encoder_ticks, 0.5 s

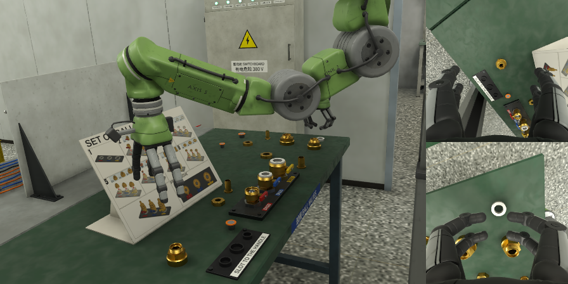R joints 58 16 29 43 147 107 -77, 342 -612 54, 0 2 -100, -97 26 0, 31, tips 18 -24 130, 18 24 130, -18 23 130, -18 -24 131. L joints 35 -15 67 62 118 151 -128, 414 431 215, 0 0 -100, 86 -51 0, 126, tips 18 74 147, 18 -74 147, -18 -74 147, -18 74 147. Torso joints 848. Base. Camera -83 1045 532, 48 -83 -29, -88 -48 -8
2708,2225,2375,2538,3716,3262,1173,31,18,-24,130,18,24,130,-18,23,130,-18,-24,131,2450,1882,2808,2749,3389,3762,590,126,18,74,147,18,-74,147,-18,-74,147,-18,74,147,848,0,0,2048

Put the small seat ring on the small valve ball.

2721,2233,2366,2534,3719,3245,1174,32,18,-24,130,18,23,130,-18,24,130,-18,-24,131,2449,1882,2808,2749,3388,3762,591,126,18,74,147,18,-74,147,-18,-74,147,-18,74,147,848,0,0,2048
